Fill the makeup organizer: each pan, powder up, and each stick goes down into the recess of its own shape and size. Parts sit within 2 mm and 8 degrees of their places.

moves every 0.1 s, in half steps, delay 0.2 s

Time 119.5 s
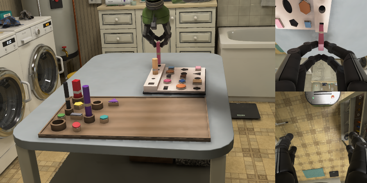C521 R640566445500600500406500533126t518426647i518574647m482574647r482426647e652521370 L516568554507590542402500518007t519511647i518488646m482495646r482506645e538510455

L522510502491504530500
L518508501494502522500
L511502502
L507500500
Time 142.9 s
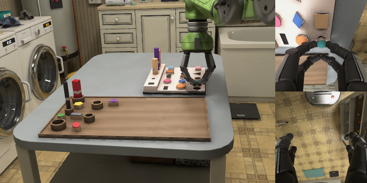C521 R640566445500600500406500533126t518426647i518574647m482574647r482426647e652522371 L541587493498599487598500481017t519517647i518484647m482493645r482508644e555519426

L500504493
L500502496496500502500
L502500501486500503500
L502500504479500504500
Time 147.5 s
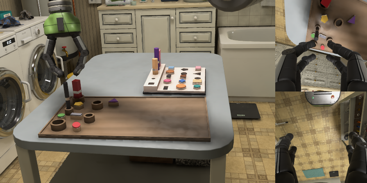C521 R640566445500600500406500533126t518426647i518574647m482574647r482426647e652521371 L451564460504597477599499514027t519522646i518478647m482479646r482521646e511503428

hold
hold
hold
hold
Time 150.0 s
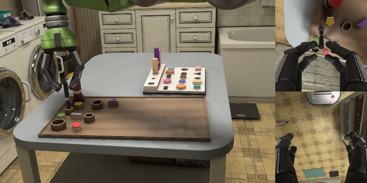C521 R640566445500600500406500533126t518426647i518574647m482574647r482426647e652521371 L448572460503597478599500515019t519518647i518483646m482483646r482518647e509507428

Lt500495500i500505500m500504500r500495500
Lt500497500i500505500m500504500r500495500
Lt500500499i500499500m500504500r500495500
Lt500500499m500505500r500495500
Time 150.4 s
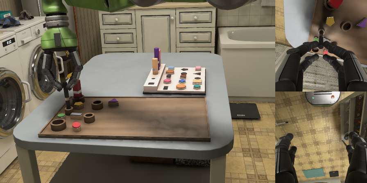C521 R640566445500600500406500533126t518426647i518574647m482574647r482426647e652521371 L448572460503597478599500515009t519511647i518487647m482488646r482512647e509507428

Li500500499m500505500r500495500
Lm500505500
Lt500498499i500505498m500502498r500497498
Lt500494498i500510497m500508496r500492496
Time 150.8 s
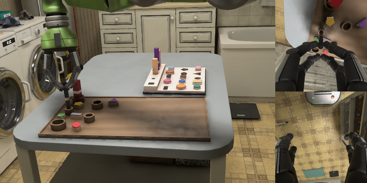C521 R640566445500600500406500533126t518426647i518574647m482574647r482426647e652521371 L448572460503597478599500515010t519512647i518486647m482492647r482507647e509507428

Lt500490496i500515494m500513493r500486493
L503488499t500490495r500486493
L503470499t500490495i500514494m500513493
Re499498502 L510450506t500490496m500513494e504486505
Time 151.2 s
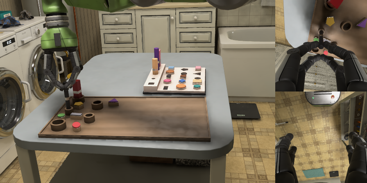C521 R640566445500600500406500533126t518426647i518574647m482574647r482426647e652521371 L449572460503597478599500515007t519511646i518488646m482494646r482505646e509507428

L526434515
L547436535500498500500
L572450555
L587468568498496499500e538476530
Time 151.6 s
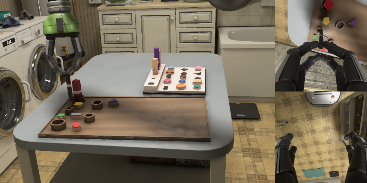C521 R640566445500600500406500533126t518426647i518574647m482574647r482426647e652521371 L452561462503598478599501515006t519510646i518488646m482494646r482505646e511505429

L597480576499496497500e541488534
L597486579499496497500e538492537
L597490579499496497500e538494537
L597490579501494498500e537492539
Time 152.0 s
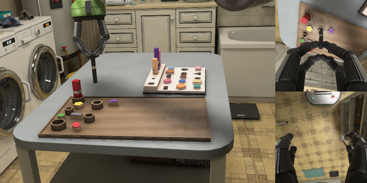C521 R640566445500600500406500533126t518426647i518574647m482574647r482426647e652521371 L469555477503598478598501517006t519510646i518488646m482494646r482505646e519500434

L598492577e536488540
L598494577500496500500e536490545
L597496576500496500500e535492547
Re499500502 L587502568501496498500e530494544
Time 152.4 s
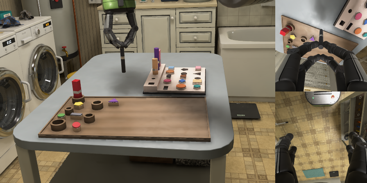C521 R640566445500600500406500533126t518426647i518574647m482574647r482426647e652521370 L489554494504597478598500520006t519510646i518488646m482494646r482505646e527498442

L575506559
L556512543503498499500
L536516526
L519514511502498501500
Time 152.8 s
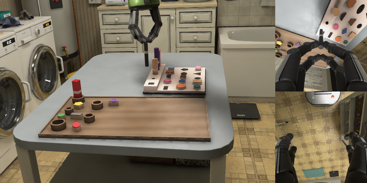C521 R640566445500600500406500533126t518426647i518574647m482574647r482426647e652521370 L506555508505597477597500522006t519510646i518488646m482494646r482505646e534497451

hold
hold
L502498497501500498500
L501498498
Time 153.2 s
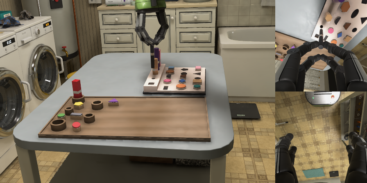C521 R640566445500600500406500533126t518426647i518574647m482574647r482426647e652521370 L510558511505597478597501524006t519510646i518488646m482494646r482505646e536497453

hold
hold
L498514492507500497500
L497532486514500492500
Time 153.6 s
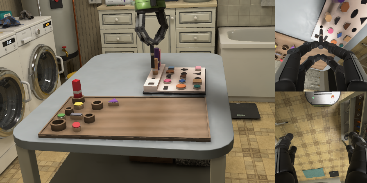C521 R640566445500600500406500533126t518426647i518574647m482574647r482426647e652521370 L510558512505597478597500524006t519510646i518488646m482494646r482505646e536497453

L494542483518500490500
L491538483521500489500
L489530479523500486500
L488520474525500485500
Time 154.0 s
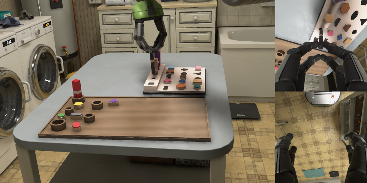C521 R640566445500600500406500533126t518426647i518574647m482574647r482426647e652521370 L509565510511599488597492523006t519510646i518488646m482494646r482505646e535504448

L492508481518500490500
L497502489
L500500496
L500502496
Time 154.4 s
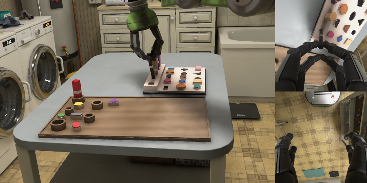C521 R640566444500600500406500533126t518426647i518574647m482574647r482426647e652521370 L507568507519598501596481521006t519510646i518488646m482494646r482505646e534511439

L499502497
L501500498497500501500
L508498510486500508500
L515494518476500516500
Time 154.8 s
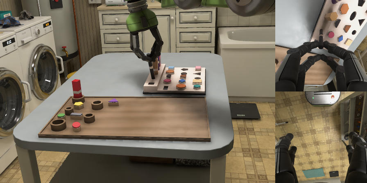C521 R640566445500600500406500533126t518426647i518574647m482574647r482426647e652521370 L507569506519598501596481521006t519510646i518488646m482494646r482505646e533512439

L514494515481500512500
hold
L501498498499500502500
L499496495
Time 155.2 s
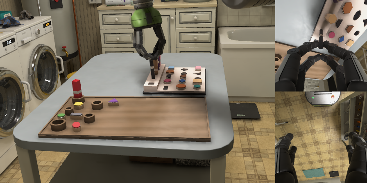C521 R640566445500600500406500533126t518426647i518574647m482574647r482426647e652521370 L508569509512599489597490523006t519510646i518488646m482494646r482505646e534507446

hold
L504498498499500502500
L508506510489500507500
L515514518480500514500
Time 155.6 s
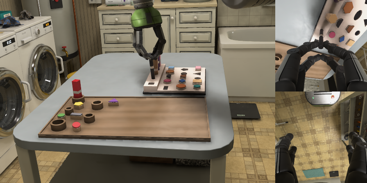C521 R640566444500600500406500533126t518426647i518574647m482574647r482426647e652521370 L508569509512599488597491523006t519510646i518488646m482494646r482505646e534507446

L512514514484500511500
L507512504
hold
L500500493
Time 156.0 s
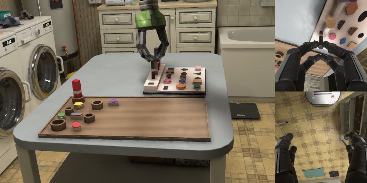C521 R640566445500600500406500533126t518426647i518574647m482574647r482426647e652521370 L510572512505597478597500524006t519510646i518488646m482494646r482505646e536504454

hold
hold
Lt500492497i500510496m500510496r500490495
Lt500497499i500504499m500503499r500496499
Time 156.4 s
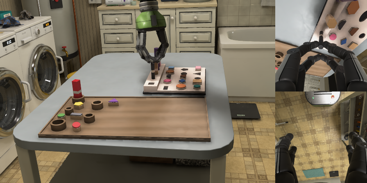C521 R640566444500600500406500533126t518426647i518574647m482574647r482426647e652521370 L510572511505597478597500523006t519510646i518488646m482494646r482505646e536504453

Lt500501500i500499500m500499500r500501500
Lt500501500i500499500r500501500e500508504
Lt500502500i500498500m500499500r500502500
Lt500502500i500498500m500498500r500502500
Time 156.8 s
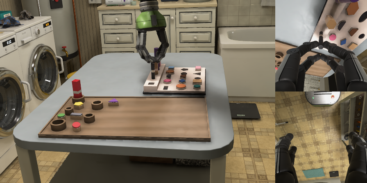C521 R640566445500600500406500533126t518426647i518574647m482574647r482426647e652521370 L510572512505598478597500523009t519512646i518486647m482492646r482506646e536504454

Lt500506500i500495500m500493500r500507500
Lt500510500i500490500m500487500r500514500
Lt500508500i500493500r500513500
Lt500504500m500492500r500509500
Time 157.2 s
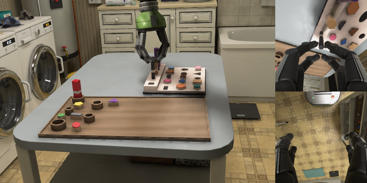C521 R640566445500600500406500533126t518426647i518574647m482574647r482426647e652521370 L510572512505597478597500524017t519516647i518483647m482488646r482511646e536505453

hold
Lr500502500
hold
L501496498
hold
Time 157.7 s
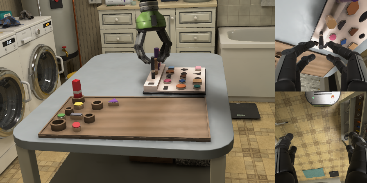C521 R640566445500600500406500533126t518426647i518574647m482574647r482426647e652521370 L510572511505597478597500523029t519522647i518477647m482478646r482522646e536505453

hold
L502494497
L500476493
L495458485
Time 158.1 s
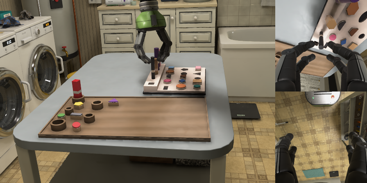C521 R640566445500600500406500533126t518426647i518574647m482574647r482426647e652521370 L510572512505597478597500523029t519522647i518477647m482478646r482522646e536505454

L479450462500496500500e492490474
Re500506504 L460452434500494500500e486498457
Re500510504 L440470409500494500500e482508440
Re500510504 L430492391498492499500e480518432
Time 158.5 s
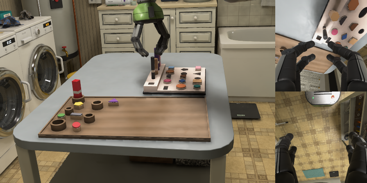C521 R640566445500600500406500533126t518426647i518574647m482574647r482426647e652521370 L507564507505598479597500525029t519522647i518477647m482478646r482522646e535503451

L425510383498490499500
L423520384498492499500
L424524385498492499500
L426526386497492501500
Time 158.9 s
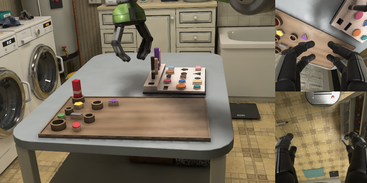C521 R640566444500600500406500533126t518426647i518574647m482574647r482426647e652522371 L492563485507598480595500530029t519522647i518477647m482478646r482522646e532506436

L427528384497492501500
L426530386497492501500
L428536387499492502500
L431542393499492502500
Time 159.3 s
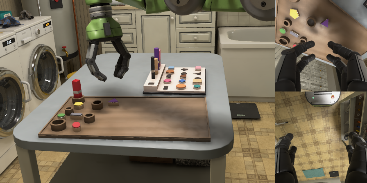C521 R640566445500600500406500533126t518426647i518574647m482574647r482426647e652522371 L477569462508598480593499536029t519522647i518477647m482478646r482522646e528512423

L440546406499494502500
L450546424499494502500
L466540447
L482532468
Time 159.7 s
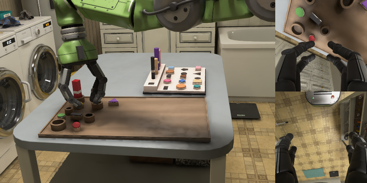C521 R640566445500600500406500533126t518426647i518574647m482574647r482426647e652522371 L464577443509597480592499540029t519522647i518477647m482478646r482522646e524518415

L492518486
hold
hold
hold
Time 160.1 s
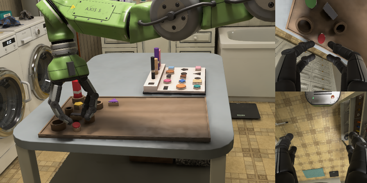C521 R640566445500600500406500533126t518426647i518574647m482574647r482426647e652522371 L459584436509597480591500542029t519522647i518477647m482478646r482522646e521521412

L503508499
L501518498
L501518498
L501512498
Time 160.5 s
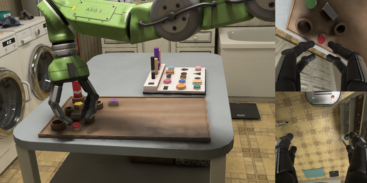C521 R640566445500600500406500533126t518426647i518574647m482574647r482426647e652522371 L459585436509597479591500542029t519522647i518477647m482478646r482522646e521522412

L501510498
L501510498e498510499
L502510497e498510499
L502506497e500506500
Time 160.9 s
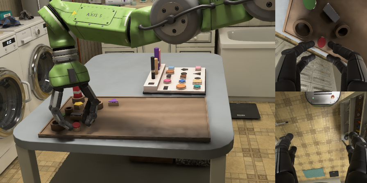C521 R640566445500600500406500533126t518426647i518574647m482574647r482426647e652522371 L459588436509597480591500542029t519522647i518477647m482478646r482522646e521523412

L501502498e497502501
Re501492498 Le497502501
hold
hold
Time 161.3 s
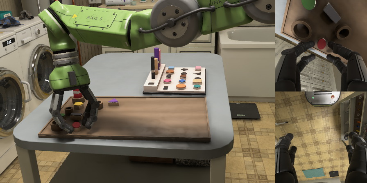C521 R640566445500600500406500533126t518426647i518574647m482574647r482426647e652523371 L459590436509597480591500542029t519522647i518477647m482478646r482522646e521524412

Lt500497500i500503500m500502500r500498500
Lt500492500i500508500m500507500r500492500
Lt500499500i500502500m500501500r500498500
Lt500495498i500508498m500507498r500493498
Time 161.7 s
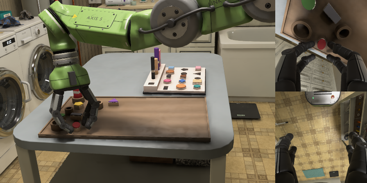C521 R640566445500600500406500533126t518426647i518574647m482574647r482426647e652522371 L459590436509597480591500542028t519522647i518478647m482478646r482522646e521525412

Lt500496500i500504500m500503500r500497500
Li500504501m500503501r500496501
Lt500502500i500499500m500502501r500497501
Lt500500499i500502499m500501500r500499500
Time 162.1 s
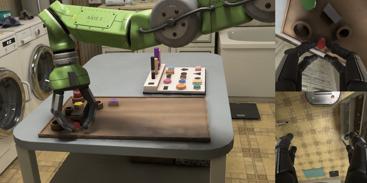C521 R640566445500600500406500533126t518426647i518574647m482574647r482426647e652522371 L459590436509597480591500542018t519517647i518483647m482484646r482515646e521525412

Lt500494498i500508497m500504498r500496498
Lt500492498i500510497m500506497r500494497
L503496499m500505498
L507480504500506500500
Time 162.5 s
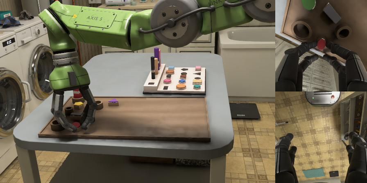C521 R640566445500600500406500533126t518426647i518574647m482574647r482426647e652522371 L459590436509597480591500542017t519516646i518483647m482487645r482512646e521525412

L513462510500516500500r500499500
L526442530500538500500
L540430550500560500500
L550432565500576500500
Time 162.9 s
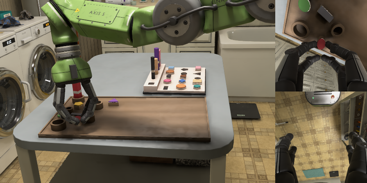C521 R640566445500600500406500533126t518426647i518574647m482574647r482426647e652522371 L460585438507597479594501534016t519516647i518483647m482491644r482508644e523524412

L556438571498582499500
L558446574499584497500e537500520
L558452574499586497500e534504518
L560458575499586497500
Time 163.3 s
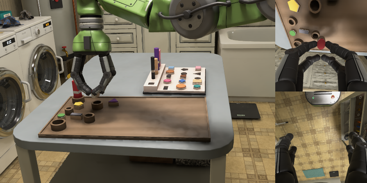C521 R640566445500600500406500533126t518426647i518574647m482574647r482426647e652522371 L470571452494597478598501481016t519516647i518483647m482491644r482508644e531522415

L563464577498586499500
L567472579500584500500
L569480579500584500500
L571486580501584498500
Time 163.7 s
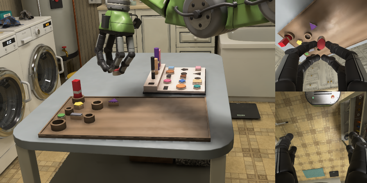C521 R640566445500600500406500533126t518426647i518574647m482574647r482426647e652522371 L483563468483597484568500427016t519516647i518483647m482491644r482508644e538523419

L572492583501586498500
L573496585501586498500
L574498586500584500500
L574500586500584500500
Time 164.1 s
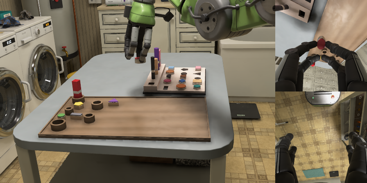C521 R640566445500600500406500533126t518426647i518574647m482574647r482426647e652522371 L497561486477597497514500401016t519516647i518483647m482491644r482508644e544526423

L573502588501586498500
L573508588501586498500
L572516587501584498500
L567526582503584499500
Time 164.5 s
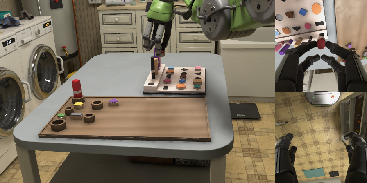C521 R640566445500600500406500533126t518426647i518574647m482574647r482426647e652522371 L512562505479597510454499411016t519516647i518483647m482491644r482508644e548528429

L563534582503586499500
L559548580503586499500
L555556575503582499500
L546562563503572499500
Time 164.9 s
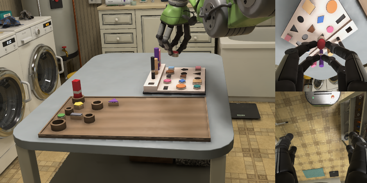C521 R640566445500600500406500533126t518426647i518574647m482574647r482426647e652522371 L526568524489598519411499454016t519516647i518483647m482491644r482508644e550528438

L535558551503560499500
L523548532503542499500
L513534517503524499500
L504520505503510499500
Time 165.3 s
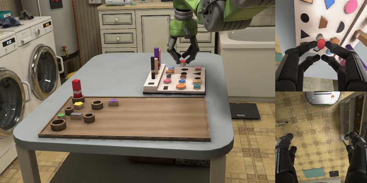C521 R640566445500600500406500533126t518426647i518574647m482574647r482426647e652522371 L536581537500598522400499501016t519516647i518483647m482491644r482508644e550527447

hold
hold
hold
L502510501486502501500
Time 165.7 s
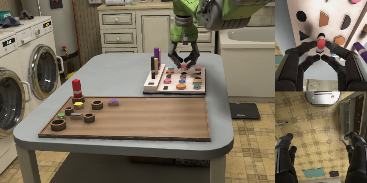C521 R640566445500600500406500533126t518426647i518574647m482574647r482426647e652522371 L537585539502597523400500508016t519516647i518483647m482491644r482508644e550526448

L502522504474504501500
L501518503480504502500
L501512498492502502500
L501504498497500501500
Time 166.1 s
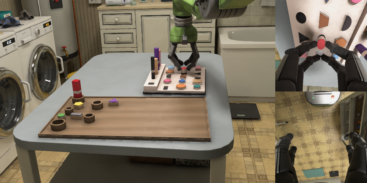C521 R640566445500600500406500533126t518426647i518574647m482574647r482426647e652522371 L537588539502599512400501510016t519516647i518483647m482491644r482508644e550521454

L503496499
L502496497507500500500
L501498494514500499500
L501500491517500499500
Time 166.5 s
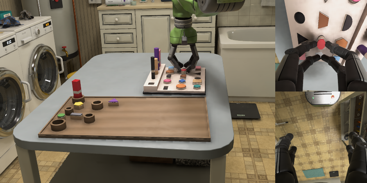C521 R640566445500600500406500533126t518426647i518574647m482574647r482426647e652522370 L537589539501600510401500510016t519516647i518483647m482491644r482508644e549518458

L500498493519500500500
L501498494513500498500
L500498496
hold
